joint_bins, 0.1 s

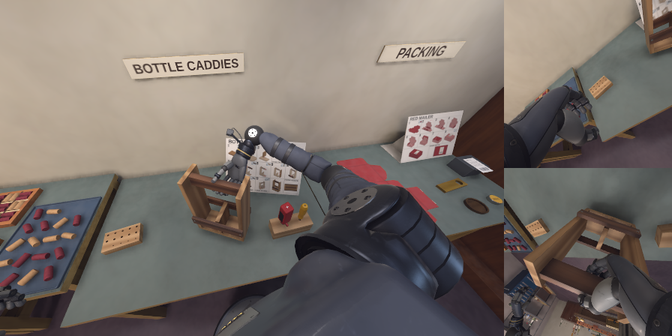R joints 27 48 -25 93 105 -89 102, 470 -187 343, -18 98 -1, 1 0 -100, 39, tips 15 23 124, 22 77 126, 4 77 126, -13 75 122, -27 77 109. L joints 78 85 -95 114 81 -38 1, 471 358 313, 0 0 -100, -88 48 0, 38, tips 15 -20 125, 21 -74 125, 4 -73 125, -13 -74 121, -28 -76 109. Torso joints 903. Base. Head -40 47. Camera 113 -52 813, 52 -44 -73, -64 -76 0

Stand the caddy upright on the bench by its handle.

124 129 128 137 128 130 128 63 128 128 128 128 128 128 128 128 128 128 128 128 128 128 128 128 128 128 128 128 128 128 100 128 128 128 128 128 128 128 128 128 128 128 128 128 128 128 128 128 128 128 128 128
